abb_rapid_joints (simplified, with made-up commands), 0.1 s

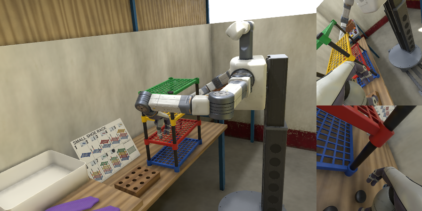R joints 49 51 -78 72 98 -32 -42, 577 -299 57, 0 0 -100, 70 72 0, 60, tips 15 9 124, 24 84 125, 6 84 125, -10 40 65, -21 39 59. L joints 89 82 -87 87 127 -96 -95, 421 449 361, 0 0 -100, 22 97 0, 34, tips 15 -22 124, 24 -71 125, 6 -71 125, -10 -41 66, -21 -39 59. Torso joints 707. Base. Camera 50 1474 848, 33 -89 -30, -94 -32 -10
T_ROB_R: MoveAbsJ [49.2,50.9,-77.8,72.1,97.7,-31.7,-41.9], v10, fine, tool0;
T_ROB_R: g_MoveTo 60.4;
T_ROB_R: Set_thumb [14.6,9.0,124.4];
T_ROB_R: Set_index [23.9,84.3,125.0];
T_ROB_R: Set_middle [6.3,84.3,125.1];
T_ROB_R: Set_ring [-9.6,39.8,65.4];
T_ROB_R: Set_little [-21.2,38.9,59.2];
T_ROB_L: MoveAbsJ [89.0,81.9,-87.4,87.4,126.8,-95.6,-95.3], v10, fine, tool0;
T_ROB_L: g_MoveTo 34.1;
T_ROB_L: Set_thumb [14.7,-22.2,124.3];
T_ROB_L: Set_index [23.8,-71.4,125.4];
T_ROB_L: Set_middle [5.9,-71.3,124.9];
T_ROB_L: Set_ring [-9.6,-40.5,65.9];
T_ROB_L: Set_little [-21.4,-39.3,59.3];
Set_torso [706.6];
Set_base [0.0,0.0,0.0];

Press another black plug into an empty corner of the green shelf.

T_ROB_R: MoveAbsJ [47.6,49.0,-76.9,69.0,99.0,-31.1,-44.8], v150, fine, tool0;
T_ROB_R: g_MoveTo 49.8;
T_ROB_R: Set_thumb [14.6,13.9,124.4];
T_ROB_R: Set_index [23.9,78.5,125.0];
T_ROB_R: Set_middle [6.3,79.4,125.1];
T_ROB_R: Set_ring [-9.7,39.9,64.8];
T_ROB_R: Set_little [-21.0,38.9,59.2];
T_ROB_L: Set_thumb [14.8,-22.3,124.3];
T_ROB_L: Set_middle [5.8,-71.9,125.0];
T_ROB_L: Set_ring [-9.6,-40.6,65.9];
T_ROB_L: Set_little [-21.2,-39.4,59.3];
